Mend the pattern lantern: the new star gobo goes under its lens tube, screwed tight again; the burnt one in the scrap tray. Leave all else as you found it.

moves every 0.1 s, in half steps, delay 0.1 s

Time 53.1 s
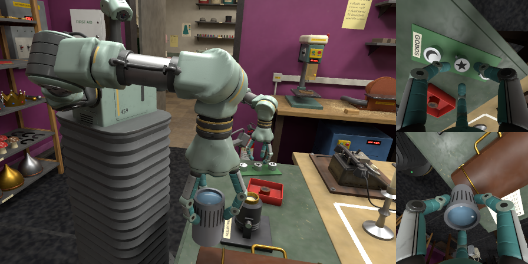C520 R510577350500600500527500404051t500467646i529517646m471517646e441515367 L576628512500600500552500586051t500534647i529483647m471483647e540562573

L497536503t500497500i497502500m503502500
L496526500t500495499i494503499m505503499
Lt500497500i498501500m503502500
L497506501t500495499i494504498m506504498
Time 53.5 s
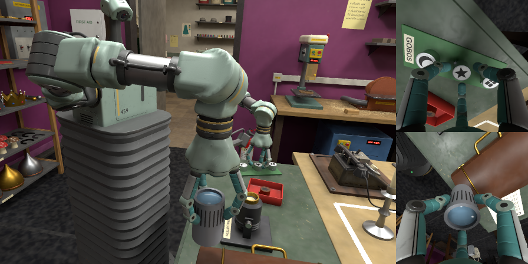C520 R510577350500600500527500404051t500467646i529517646m471517646e441515367 L576634512500600500552500586044t500531646i526485646m474485646e539565572

L497500501t500500501i501500500m499500500
Lt500501500
Lt500497500i498501501m501501501
Lt500495500
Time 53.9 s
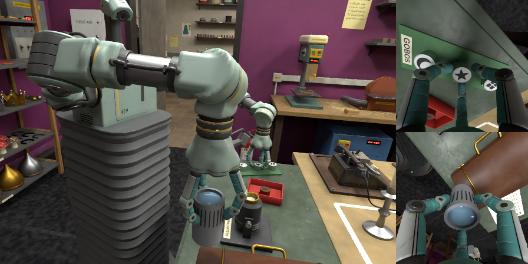C520 R510577350500600500527500404051t500467646i529517646m471517646e441515367 L575635512500600500552500586043t500530647i525486646m474485646e539565572

hold
Lt500499499i498501499m502501499
Lt500494497i491505496m509505496
Lt500492497i488507495m511506496
